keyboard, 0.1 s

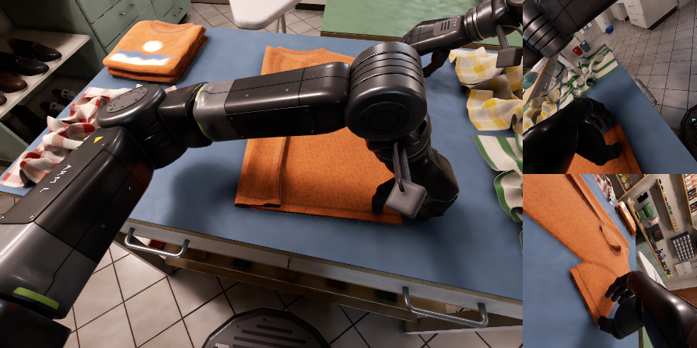R 327 358 513, 6 95 31, -95 -4 31, 35, tips 14 22 124, 21 72 126, 4 72 125, -12 73 122, -27 75 109. L 202 362 171, -6 100 1, -99 -7 15, 37, tips 15 -20 124, 21 -73 125, 4 -73 125, -13 -74 122, -28 -76 109. Base. Head 9 46. Camera 1238, -2 83 56, 100 3 0

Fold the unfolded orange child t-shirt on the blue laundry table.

R> f1 x1 L> f1
